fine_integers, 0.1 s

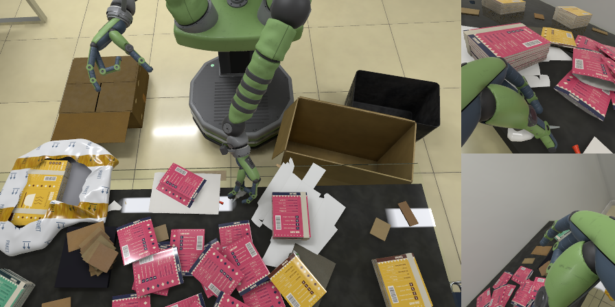R 590 -294 415, 81 37 -45, 46 -89 8, 85, tips 15 -28 141, 15 110 144, 6 34 86. L 796 -14 15, 56 -36 -74, -52 -86 3, 21, tips 17 -14 147, 15 -67 144, 7 -34 79. Camera 1098 14 1035, -42 -5 -91, 0 100 -5
58980,-29381,41543,-24516,-6621,-15333,8479,1507,-2775,14082,1534,11039,14375,627,3370,8590,79567,-1372,1520,26514,-7202,10011,2123,1677,-1409,14685,1511,-6694,14395,658,-3368,7935

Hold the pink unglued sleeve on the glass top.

58932,-29172,41235,-24509,-6434,-15356,7981,1507,-2175,14282,1534,10439,14375,641,3370,8048,79457,-1324,2111,26515,-7205,10010,2101,1525,-1426,14679,1511,-6758,14395,613,-3393,8028
